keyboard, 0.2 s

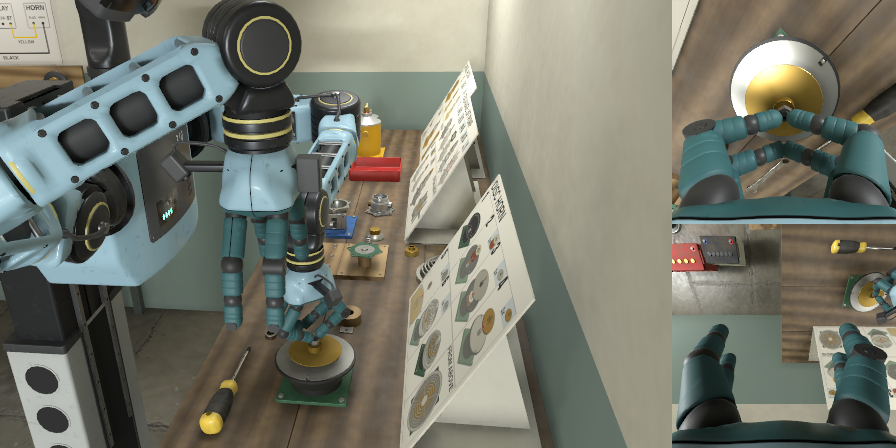R -72 292 527, 0 100 0, 12 0 99, 112, tips 19 -66 131, 19 66 131, -19 66 131, -19 -66 131. L -60 571 831, 0 100 0, -85 0 -53, 3, tips 19 10 109, 19 -9 107, -19 -6 108, -19 6 108. Base. Camera 644, -1 41 91, 100 3 0

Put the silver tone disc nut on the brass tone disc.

L> d8 e23 x3
